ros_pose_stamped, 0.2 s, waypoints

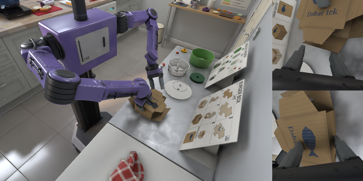R 444 74 77, -1 41 -91, 4 -91 -41, 77. L 425 233 76, 62 -37 -69, -77 -13 -63, 63. Base. Camera 716 -426 747, -40 58 -71, 77 63 8
right_pose: {position: {x: 0.4437, y: 0.0741, z: 0.0772}, orientation: {x: -0.977, y: -0.020, z: 0.002, w: 0.210}}
right_gripper: {position: 0.0766}
left_pose: {position: {x: 0.4246, y: 0.2331, z: 0.0762}, orientation: {x: -0.646, y: 0.654, z: -0.381, w: 0.101}}
left_gripper: {position: 0.0629}
base: {forward: 0.0000, left: 0.0000, turn_left: 0.000}

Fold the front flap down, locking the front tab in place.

right_pose: {position: {x: 0.4437, y: 0.0741, z: 0.0771}, orientation: {x: -0.977, y: -0.020, z: 0.002, w: 0.210}}
right_gripper: {position: 0.0765}
left_pose: {position: {x: 0.4235, y: 0.2167, z: 0.0799}, orientation: {x: -0.705, y: 0.602, z: -0.370, w: 0.058}}
